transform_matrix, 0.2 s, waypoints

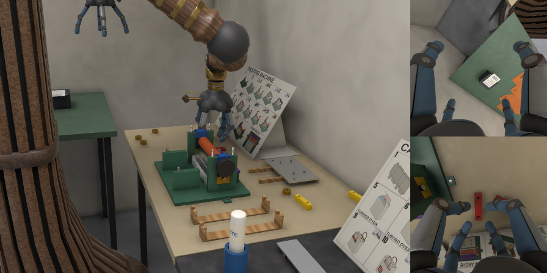R 543 37 61, -1 -1 -100, 82 57 -1, 56, tips 0 -38 179, 37 0 179, 0 37 179, -37 0 179. L 204 662 382, 0 0 -100, 0 -100 0, 195, tips 0 110 179, 110 0 179, 0 -110 179, -110 0 179. Base. Camera 51 -1338 605, 30 89 -35, 95 -31 2
right matrix: -0.573 0.819 -0.008 0.543 0.819 0.573 -0.009 0.037 -0.003 -0.012 -1.000 0.061; gripper: 0.056; thumb: 0.000 -0.038 0.179; index: 0.037 0.000 0.179; middle: 0.000 0.037 0.179; ring: -0.037 0.000 0.179
left matrix: 1.000 -0.001 -0.002 0.204 -0.001 -1.000 -0.002 0.662 -0.002 0.002 -1.000 0.382; gripper: 0.195; thumb: 0.000 0.110 0.179; index: 0.110 0.000 0.179; middle: 0.000 -0.110 0.179; ring: -0.110 0.000 0.179
base: 0.000 0.000 0.000

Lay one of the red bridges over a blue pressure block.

right matrix: -0.573 0.819 0.000 0.544 0.819 0.573 -0.004 0.036 -0.003 -0.002 -1.000 0.044
left matrix: 1.000 0.000 -0.003 0.204 0.000 -1.000 -0.002 0.661 -0.003 0.002 -1.000 0.382
